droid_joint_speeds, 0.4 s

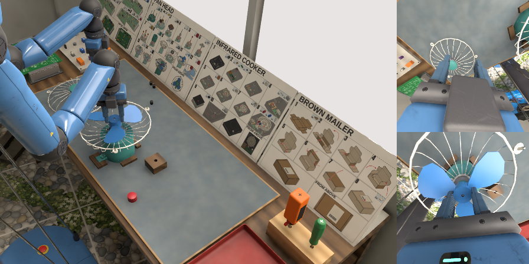R joints -31 10 95 0 -105 152, 433 0 178, 0 0 -100, 86 -50 0, 39. L joints 5 16 93 0 -109 -49, 522 256 212, -1 0 -100, -69 -73 1, 58. Torso joints 824. Base. Camera -18 -973 1131, 46 55 -70, 78 -62 3

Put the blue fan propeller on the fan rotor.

[0.00, -0.01, -0.07, 0.00, 0.07, 0.00, 0.69, 0.00, 0.00, 0.00, 0.00, 0.00, 0.00, 0.38, 0.000, 0.000, 0.000, 0.000]
